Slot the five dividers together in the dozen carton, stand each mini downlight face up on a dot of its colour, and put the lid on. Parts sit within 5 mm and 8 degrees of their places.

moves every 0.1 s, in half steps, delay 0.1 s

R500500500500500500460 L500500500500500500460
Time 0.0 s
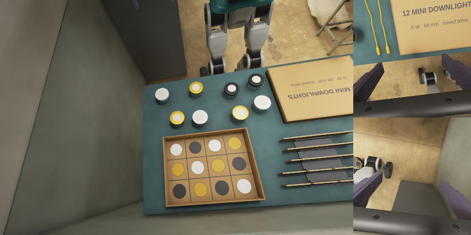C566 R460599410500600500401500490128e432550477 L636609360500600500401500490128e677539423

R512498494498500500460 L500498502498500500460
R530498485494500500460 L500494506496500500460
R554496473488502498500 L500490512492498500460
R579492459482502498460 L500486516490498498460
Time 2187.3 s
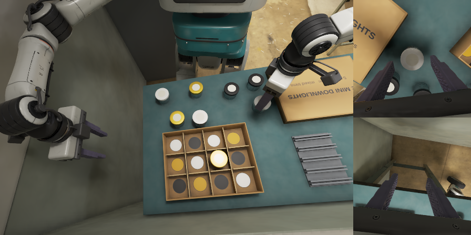C566 R416625279500600500491500600063e398566351 L557636319500600500436500423080e628550329

L530414475
L532406473e525486538
L530412475e514484528
L526426480e508486520
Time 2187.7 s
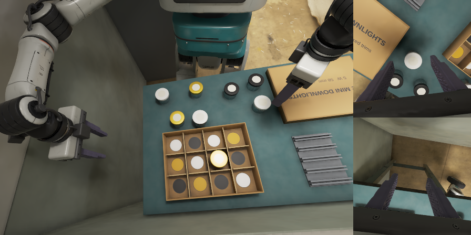C566 R416625279500600500491500600063e398566352 L563617313499600500436499423080e634548337

L518446486
L512464490
L506482494
L502494498
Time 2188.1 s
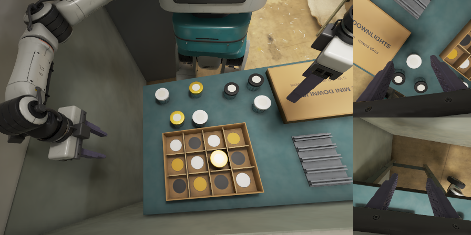C566 R416625279500600500491500600063e398566352 L566606310500600500436500423080e635546341

hold
hold
L494516504
L486534510
L478554518
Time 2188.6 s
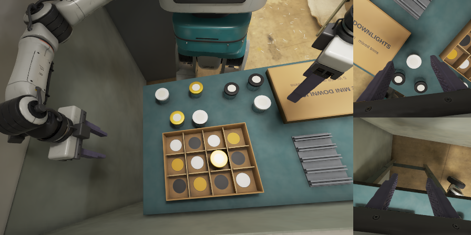C566 R416625279500600500491500600063e398566351 L566607311500600500436500423080e635546340

L470570525
L466584529e484502472
L466592529
L472586524
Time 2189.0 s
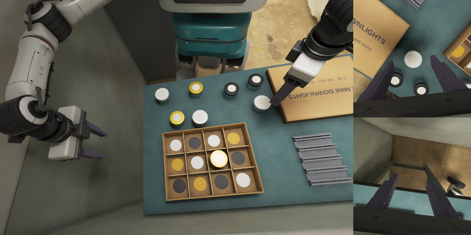C566 R416625279500600500491500600063e398566351 L560622316501600500436500423080e632547335

L478574518
L488556510
L494538504
L498520502
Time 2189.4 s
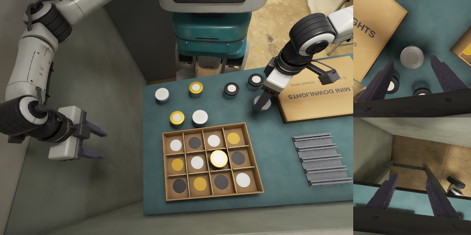C566 R416625279500600500491500600063e398566351 L555638320501600500436500423080e626550328

hold
hold
hold
hold
L506484496
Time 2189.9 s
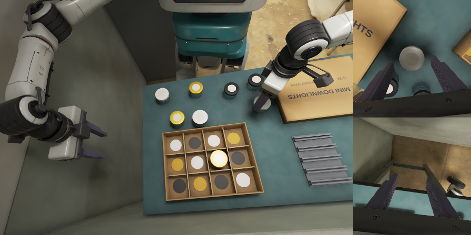C566 R416625279500600500491500600063e398566352 L555641320500600500436500423080e626551327

L512466490
L518448484
L524430480
L528414476
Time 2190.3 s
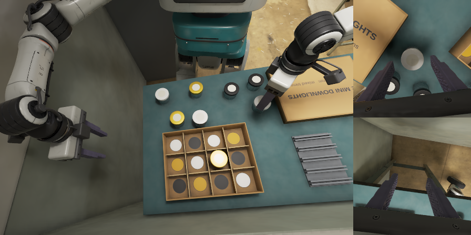C566 R416625279500600500491500600063e398566352 L557634318500600500436500423080e629550331

L532406473
L530412475
L526424480
L518444486e504486512
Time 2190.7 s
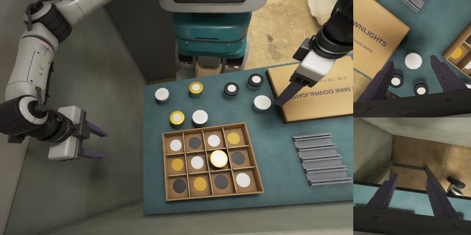C566 R416625279500600500491500600063e398566352 L564615313499600500436500423080e634548338

L512464490e500484508
L506484494e500492502
L502496498
L500500500
